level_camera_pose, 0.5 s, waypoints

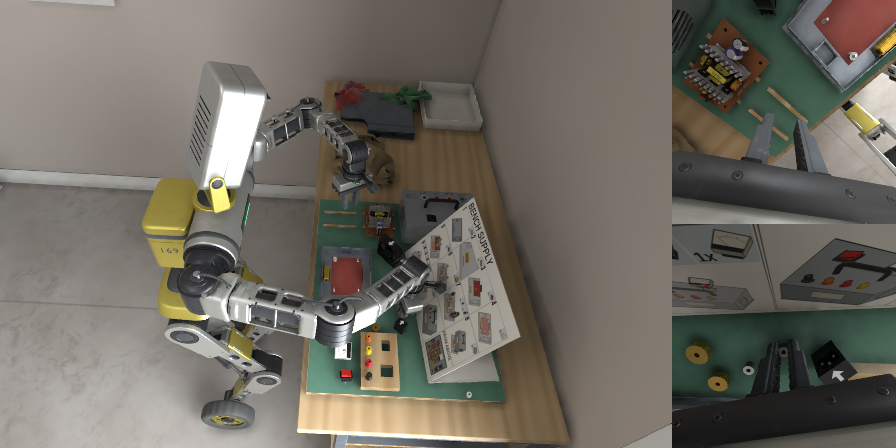R 250 1141 642, 0 100 0, 23 0 -97, 11. L 98 1023 949, 0 100 0, -88 0 -48, 25. Base. Camera 1988, 4 76 64, 100 -5 0
R563785410500600500523500403011 L524756487500600500412500452025 B500500500

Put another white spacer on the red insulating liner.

R562782411500600500523500403000 L525756487
